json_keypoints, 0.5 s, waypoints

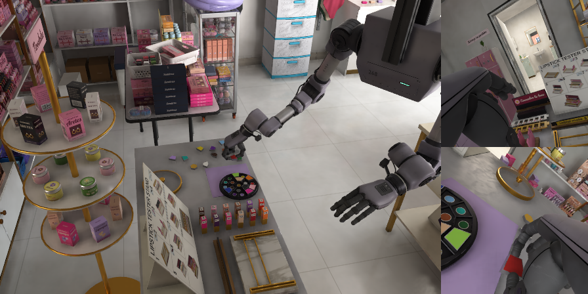R 400 -468 41, 0 0 -100, 85 -53 1, 11, tips 15 27 108, 22 63 109, 5 44 63, -12 42 56, -27 39 52. L 571 188 312, 43 -33 -84, -86 13 -49, 96, tips 15 12 123, 26 -105 124, 5 -106 125, -16 -106 122, -40 -102 103. Base. Camera 1370 534 1102, -54 -61 -58, -75 66 0
{"right": {"points": [399.2, -467.6, 160.7, 386.6, -459.7, 40.6, 412.9, -476.2, 40.8], "thumb": [15.0, 27.5, 107.8], "index": [22.3, 62.5, 109.4], "middle": [5.0, 44.4, 63.1], "ring": [-11.7, 42.1, 56.2], "little": [-27.4, 38.5, 51.6]}, "left": {"points": [518.8, 228.1, 412.5, 520.7, 195.5, 283.2, 620.3, 180.3, 340.6], "thumb": [15.0, 12.0, 123.1], "index": [25.9, -105.4, 124.4], "middle": [5.0, -106.2, 125.3], "ring": [-16.1, -106.3, 121.7], "little": [-39.7, -102.0, 103.2]}, "base": [0.0, 0.0, 0.000]}

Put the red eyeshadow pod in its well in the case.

{"right": {"points": [425.3, -335.6, 157.3, 417.7, -329.2, 37.3, 433.0, -342.1, 37.3], "thumb": [15.7, 32.2, 105.9], "index": [22.3, 56.7, 107.0], "middle": [5.0, 44.6, 62.7], "ring": [-11.6, 42.3, 55.8], "little": [-27.4, 39.5, 50.6]}, "left": {"points": [518.9, 228.3, 412.5, 520.7, 195.6, 283.3, 620.4, 180.4, 340.7]}, "base": [0.1, -0.1, 0.000]}
